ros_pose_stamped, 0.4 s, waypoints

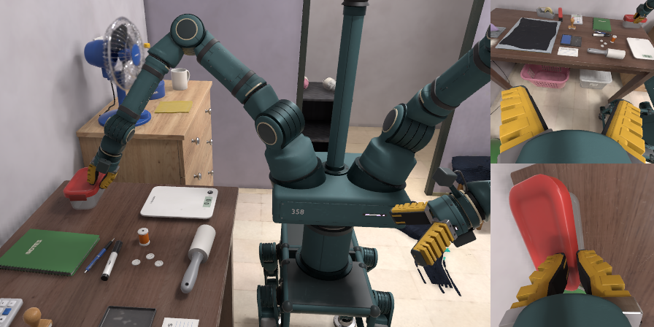R 94 -729 86, 4 -46 -89, -9 89 -46, 9. L 531 32 261, 4 -84 -54, -100 0 -8, 87. Camera 1094 -213 691, -88 -5 -46, -6 100 1
right_pose: {position: {x: 0.0936, y: -0.7287, z: 0.0860}, orientation: {x: -0.047, y: 0.971, z: -0.235, w: 0.010}}
right_gripper: {position: 0.0093}
left_pose: {position: {x: 0.5309, y: 0.0319, z: 0.2608}, orientation: {x: 0.606, y: -0.635, z: 0.364, w: 0.312}}
left_gripper: {position: 0.0870}

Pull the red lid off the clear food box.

right_pose: {position: {x: 0.1066, y: -0.7150, z: 0.0856}, orientation: {x: -0.195, y: 0.952, z: -0.232, w: 0.050}}
right_gripper: {position: 0.0034}
left_pose: {position: {x: 0.5424, y: -0.0656, z: 0.2523}, orientation: {x: 0.606, y: -0.631, z: 0.364, w: 0.320}}
left_gripper: {position: 0.0799}
